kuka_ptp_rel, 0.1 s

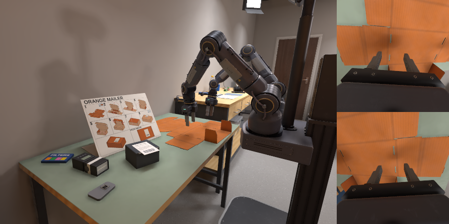R joints 2 39 7 104 -22 40 23, 464 -142 101, 1 19 -98, -3 -98 -19, 60. L joints 5 41 13 101 -27 42 25, 471 131 100, -1 -18 -98, -2 -98 18, 60. Torso joints 508. Base. Camera -46 1089 415, 57 -79 -23, -81 -59 2

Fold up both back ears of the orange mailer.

R: PTP_REL {A1 0.09, A2 2.40, A3 -0.66, A4 -4.64, A5 -0.47, A6 2.16, A7 -1.01}
L: PTP_REL {A1 -0.14, A2 2.42, A3 -0.65, A4 -4.88, A5 -0.37, A6 2.37, A7 -1.21}
